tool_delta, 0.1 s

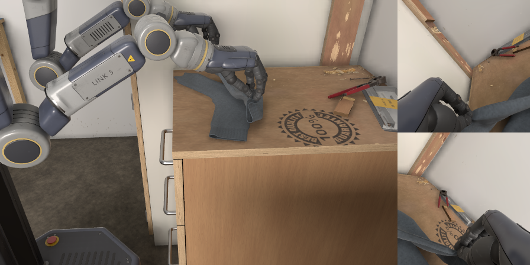R 108 294 641, 44 89 12, 86 -46 23, 0, tips 13 44 124, 22 49 125, 2 51 125, -13 47 121, -28 49 110. L 35 294 916, 44 89 12, -86 45 -23, 0, tips 14 -43 124, 21 -49 125, 7 -51 126, -13 -47 121, -28 -49 110. Base. Camera 561, 0 53 85, 100 0 0

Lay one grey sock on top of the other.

R498457512495500500500t508537478i496479489m503488494r500500500l500500500 L498543512505500500500t506463479i497521489m497513493r500500500l500500500 B500500500
